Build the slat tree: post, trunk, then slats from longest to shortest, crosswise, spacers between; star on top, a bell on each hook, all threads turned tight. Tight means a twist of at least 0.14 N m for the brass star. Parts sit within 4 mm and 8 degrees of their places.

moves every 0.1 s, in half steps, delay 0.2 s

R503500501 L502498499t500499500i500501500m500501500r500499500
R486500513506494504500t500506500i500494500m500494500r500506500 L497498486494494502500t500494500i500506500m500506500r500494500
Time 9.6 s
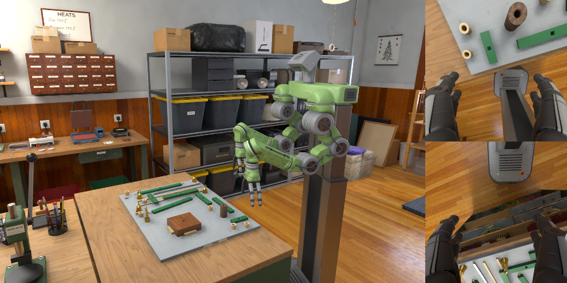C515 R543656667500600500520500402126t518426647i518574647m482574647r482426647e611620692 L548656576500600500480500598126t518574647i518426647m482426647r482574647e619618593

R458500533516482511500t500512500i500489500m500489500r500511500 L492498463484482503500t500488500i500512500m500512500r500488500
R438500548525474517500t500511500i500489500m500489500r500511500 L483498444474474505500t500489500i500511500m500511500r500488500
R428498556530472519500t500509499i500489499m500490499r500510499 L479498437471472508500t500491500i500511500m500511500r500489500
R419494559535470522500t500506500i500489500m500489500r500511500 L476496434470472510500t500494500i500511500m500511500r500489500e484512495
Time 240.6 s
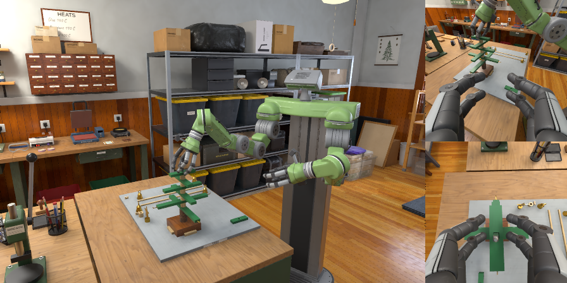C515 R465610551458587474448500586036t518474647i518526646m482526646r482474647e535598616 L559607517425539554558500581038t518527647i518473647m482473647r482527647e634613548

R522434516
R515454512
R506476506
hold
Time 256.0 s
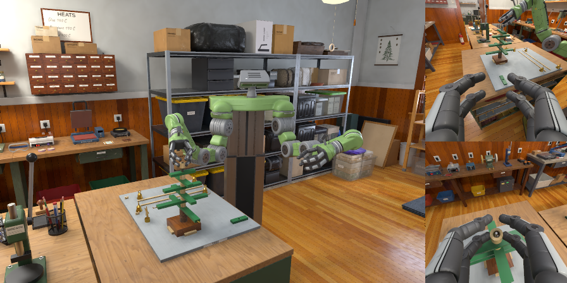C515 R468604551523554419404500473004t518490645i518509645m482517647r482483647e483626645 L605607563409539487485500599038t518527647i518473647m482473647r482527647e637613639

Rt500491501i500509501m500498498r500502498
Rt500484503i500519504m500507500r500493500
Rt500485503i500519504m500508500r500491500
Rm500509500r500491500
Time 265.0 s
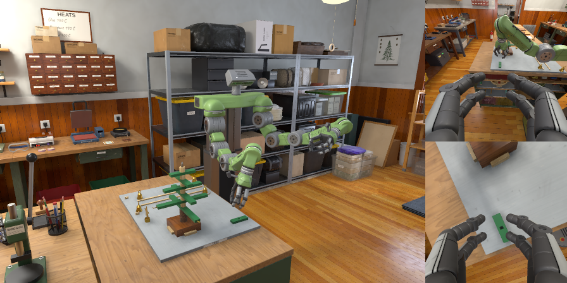C515 R530660565466593485478508597036t518474647i518526647m482526647r482474647e527636641 L638607621422539451446500584038t518527647i518473647m482473647r482527647e637613703

R504532505501470516500
R502534506501486508500
R499522503
R499508503498498501500
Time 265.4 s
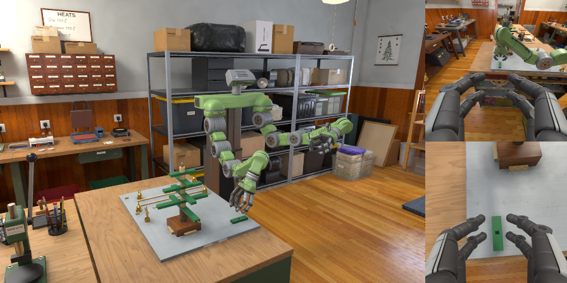C515 R531666566457587477453500588036t518474647i518526647m482526647r482474647e529644644 L638607622422539451446500584038t518527647i518473647m482473647r482527647e637613703

hold
R499498503500500500500
hold
hold
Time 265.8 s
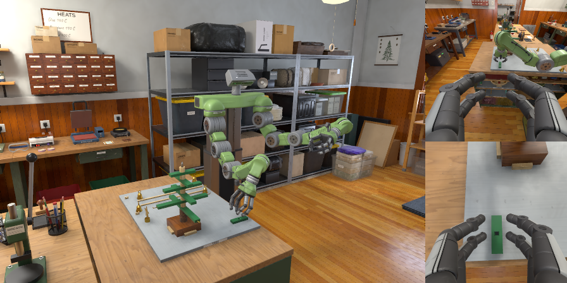C515 R531669566456587475451500587036t518474647i518526647m482526647r482474647e529646646 L638607621422539451446500584038t518527647i518473647m482473647r482527647e637613703

R499510503
R497524503
R497532503
R497532503
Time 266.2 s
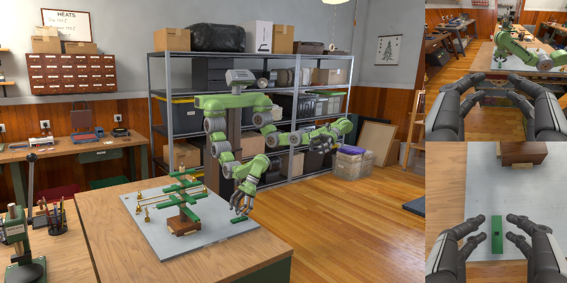C515 R531671566456587476451500587036t518474647i518526647m482526647r482474647e529647646 L638607622422539451446500584038t518527647i518473647m482473647r482527647e637613703

R499526503499500498500
R498520501
hold
R499502503
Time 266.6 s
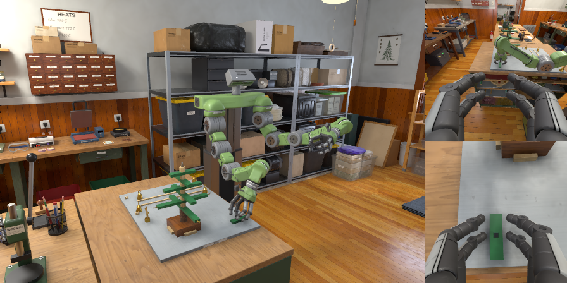C515 R531677566456587476451500587036t518474647i518526647m482526647r482474647e528649647 L638607622422539451446500584038t518527647i518473647m482473647r482527647e637613703

Rt500503500i500497500m500498500r500503500
R499502503t500506500i500495500m500496500r500505500
Ri500495500
Rt500506500i500495500m500495500r500505500
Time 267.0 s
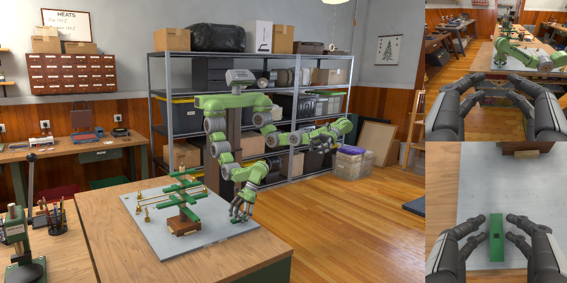C515 R531678566457587476451500587031t518477647i518524647m482525646r482476647e528649648 L638607622422539451447500584038t518527647i518473647m482473647r482527647e637613703

Rt500505500i500495500m500495500r500505500
Ri500496500r500505500
Ri500497500m500495500r500504500
Rt500501500m500499500r500501500
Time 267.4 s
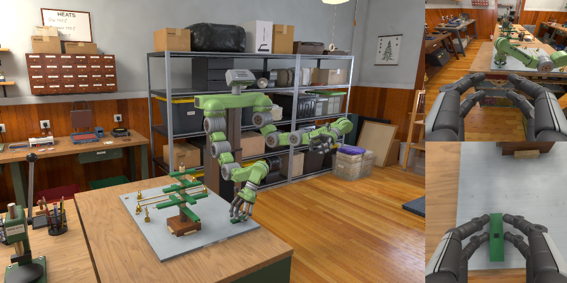C515 R531678566457587476451500587019t518483647i518518647m482521646r482480647e528649648 L638607622422539451446500584038t518527647i518473647m482473647r482527647e637613703

Rt500499500m500495500r500503500
Rt500499500m500494500
Rr500504500
Rm500493499
Rt500501500m500493499r500505499
Rm500492499
Rm500492498r500506498
R498500501m500491498
R498482501r500507498
R500456500500502500500m500491498
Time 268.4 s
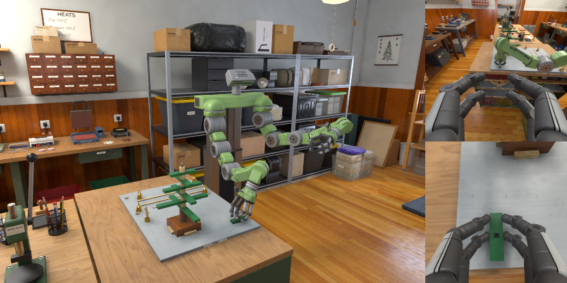C515 R531677566457587476451500587017t518484647i518517647m482519648r482481648e528649647 L638607622422539451446500584038t518527647i518473647m482473647r482527647e637613703

R506436498499512496500m500491497r500508497
R511430494497522491500m500490497r500509497
R517442488492538484500m500490496
R526454483491550480500r500510497
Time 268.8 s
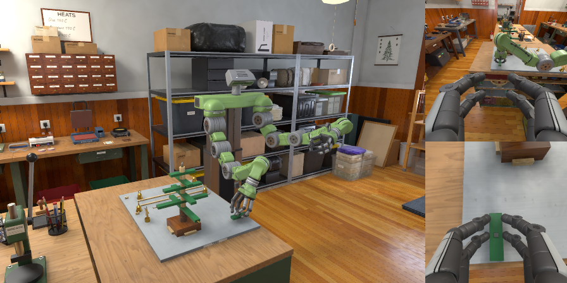C515 R532668565457588478456502590017t518484647i518516647m482519648r482481647e530642643 L638607621422539451446500584038t518527647i518473647m482473647r482527647e637613703

R530464482490556478500m500490496
R530464482486558477500m500489496r500511496
R528462482482558479500
R528460482483558480500m500489496r500512496
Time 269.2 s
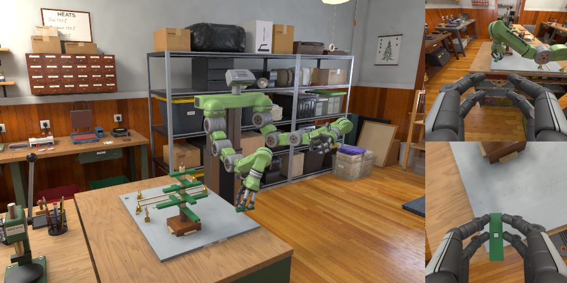C515 R537660562462591485487511599017t518484647i518516647m482518647r482481647e532631637 L638607622422539451446500584038t518527647i518473647m482473647r482527647e637613703

R524462483483558482500
R520462483486558484500m500488496r500512496
R516462484489558485500m500488495r500513495
R510462486490558484500
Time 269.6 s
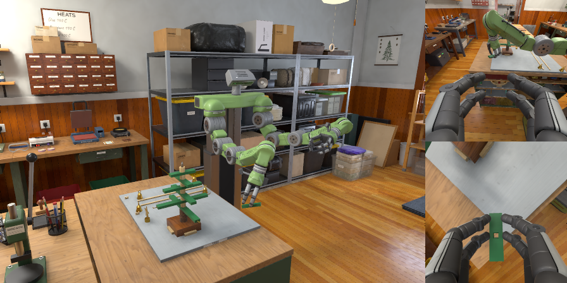C515 R544652557470595489537522590017t518484647i518516647m482518647r482481647e534614631 L638607622422539451446500584038t518527647i518473647m482473647r482527647e637613703

R504462488492558484500m500487495r500514495
R500462487494560481500
R494462489495560479500r500514495
R490464491496558476500m500486495
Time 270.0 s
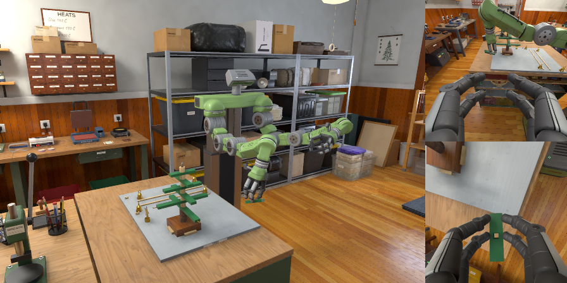C515 R546645553476597494570521568017t518484647i518516647m482519647r482481647e533603627 L638607621422539451446500584038t518527647i518473647m482473647r482527647e637613703

R487462492495558474500r500515495
R483462493494560475500m500485495
R480464496494560477500e468490498 Le503496497
R476464498495560479500r500516495e470504498 Le501494497
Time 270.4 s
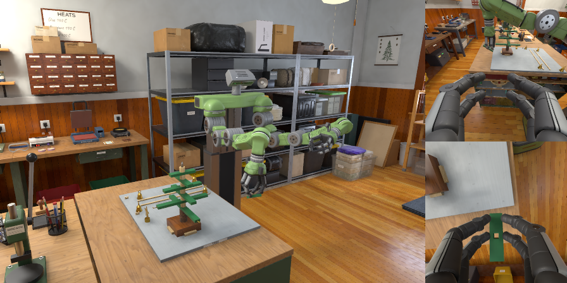C515 R545636550493600498597507525017t518484647i518516647m482518647r482482647e526589625 L638607621422539451446500584038t518527647i518473647m482473647r482527647e637613704

R473464496495562479500m500484495
R472464497495562480500m500484494r500516494
R468466500496562482500r500517494
R464464500497562484500m500483494
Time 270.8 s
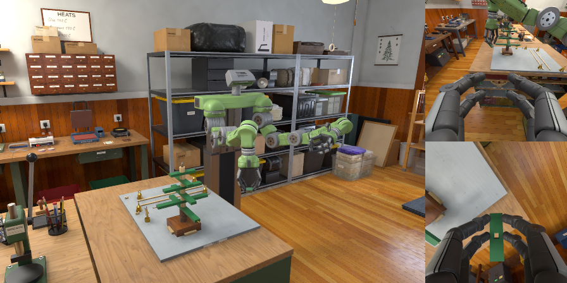C515 R540629548507599493597491479017t518484647i518516647m482519647r482482647e519588626 L638607621422539451447500585038t518527647i518473647m482473647r482527647e637612704

R462464500499562485500
R460462501499562485500
R458462500499560485500m500482493r500518493
R454464501501560485500
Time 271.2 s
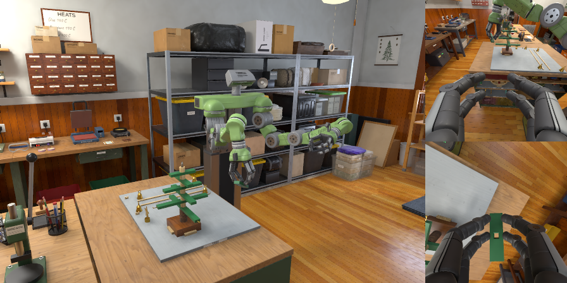C515 R534622547513598487580481443017t518484647i518516647m482518647r482482647e514586628 L638607621422539451447500585038t518527647i518473647m482473647r482527647e637612704

R448464503501560485500
R444464504503560484500m500481493
R440462503503560484500r500519493
R436462505506558485500
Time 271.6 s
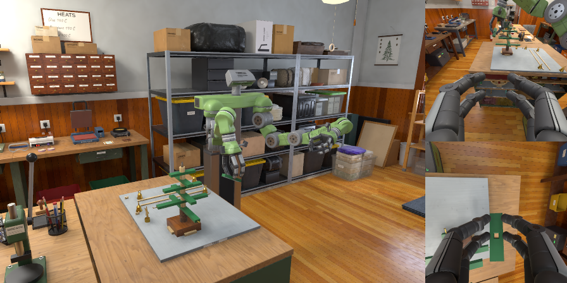C515 R523614547517596479539474412017t518484647i518516647m482518647r482482647e507582632 L638607621422539451447500585038t518527647i518473647m482473647r482527647e637612704

R432464506507558483500m500480492r500519492
R429464507507558483500r500520492
R422462507506558481500
R419464510507556478500m500479492
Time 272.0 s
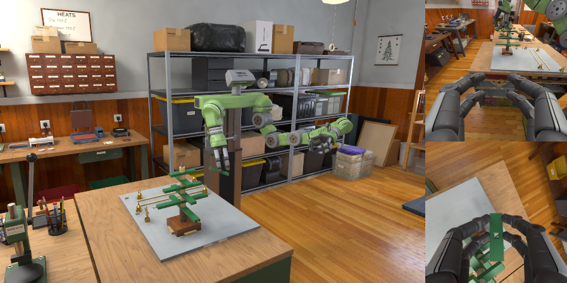C515 R511607547519595476500475403017t518484647i518516647m482518647r482482647e501579633 L638607621422539451447500584038t518527647i518473647m482473647r482527647e637612704

R415464512507556477500
R413464511505556477500
R413464511502558476500r500521491
R415466512500558475500m500478491
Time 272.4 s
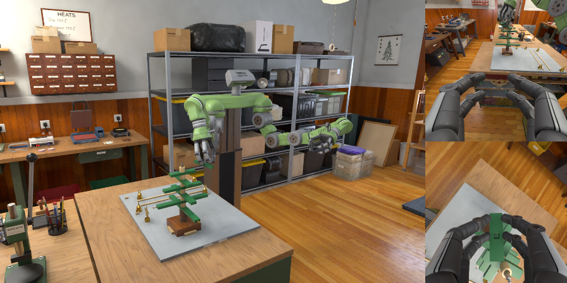C515 R491599548523593471451485414017t518484647i518516647m482518647r482482647e489575634 L638607621422539451447500584038t518527647i518473647m482473647r482527647e637612704

R424470513496552476500
R436480511495544480500
R458502508498528488500r500522491
R483520506498514494500m500477491
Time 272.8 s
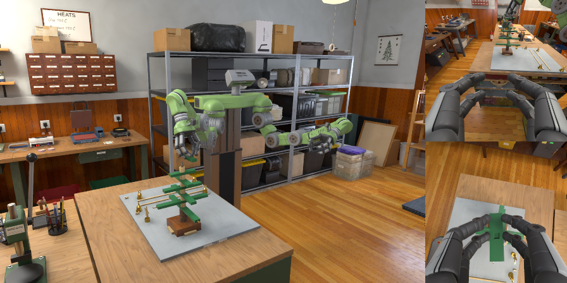C515 R475593549526589462422496437017t518484647i518516647m482518647r482482647e481574637 L638607621422539451447500584038t518527647i518473647m482473647r482527647e637612704

R497518503
Rr500522490
R501498504m500477490r500523490
Rm500476490
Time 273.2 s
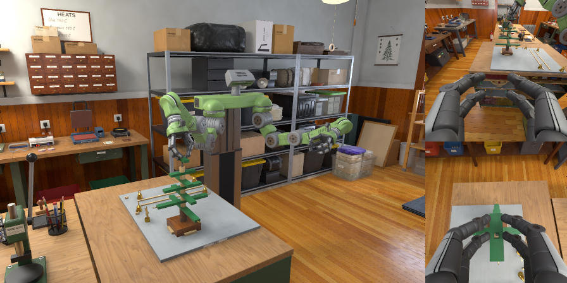C515 R469595550526587457414500449017t518484647i518516647m482518647r482482647e478578640 L638607621422539451447500584038t518527647i518473647m482473647r482527647e637612703

hold
Re490540470
hold
Rm500475490r500524490
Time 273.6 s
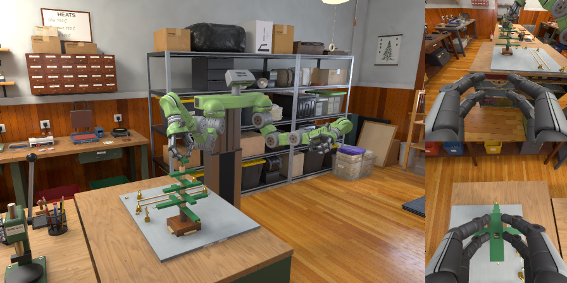C515 R469595550525587457414500449017t518484647i518516647m482518647r482482647e478578640 L638607621422539451446500584038t518527647i518473647m482473647r482527647e637612704

Rm500475489r500524489
Re500502494
R501500504e499508490
R501504504m500474489e499516490 Le501498497
R501508504r500525489e499518490 Le501494497
R501508504500500500500
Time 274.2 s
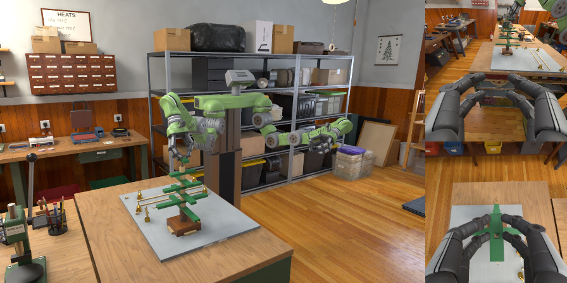C515 R469595550525587457414500449017t518484647i518516647m482518647r482482647e478580639 L638607621422539451446500584038t518527647i518473647m482473647r482527647e637612704

R501508504m500474488
R501508504m500473488
R501508504
R501508504r500526488
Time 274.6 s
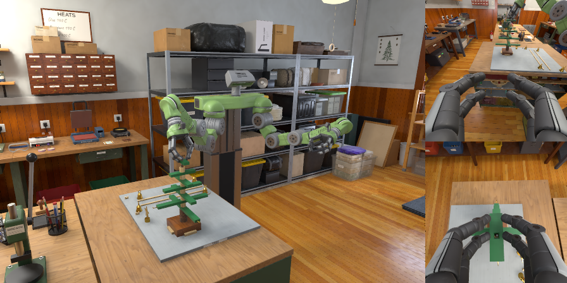C515 R470597550525587457414500449017t518484647i518516647m482518647r482482647e478582639 L638607621422539451447500584038t518527647i518473647m482473647r482527647e637612704

R501506504
hold
Rm500472487
hold
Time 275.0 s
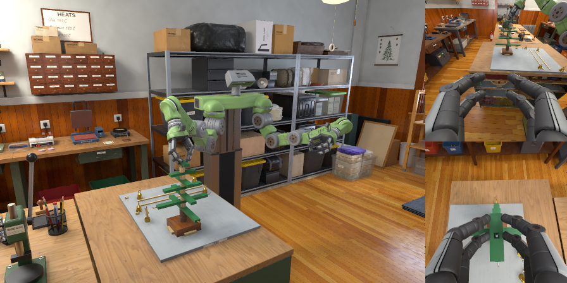C515 R470600550525587457414500449017t518484647i518516647m482518647r482482647e478584639 L638607621422539451446500584038t518527647i518473647m482473647r482527647e637612704

Rr500527488
hold
hold
Rm500471487
R502496506m500471486r500527487
Rr500528487
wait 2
R499510503t500501500i500499500m500489497r500510497
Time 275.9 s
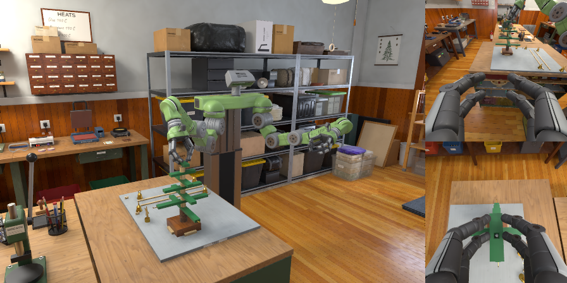C515 R470600550525587457414500449017t518484647i518516647m482518647r482482647e478584639 L638607621422539451446500584038t518527647i518473647m482473647r482527647e637612704

R497518503t500503499i500496499m500489496r500511496
R497514503t500500499i500499499m500494498r500506498
Rt500493500i500506500m500502499r500498499
Rt500489500i500511500m500507499r500494499
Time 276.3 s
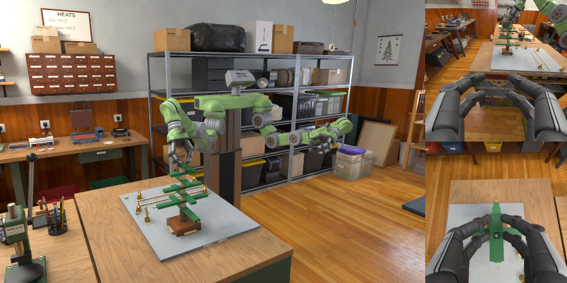C515 R469602550525587458414500449013t518486646i518514646m482519647r482481647e478586639 L638607621422539451446500584038t518527647i518473647m482473647r482527647e637612704

Rt500491501i500510501m500507500r500493500
Rt500495500m500506500r500494500
Ri500503500m500503500r500497500
Rm500501500
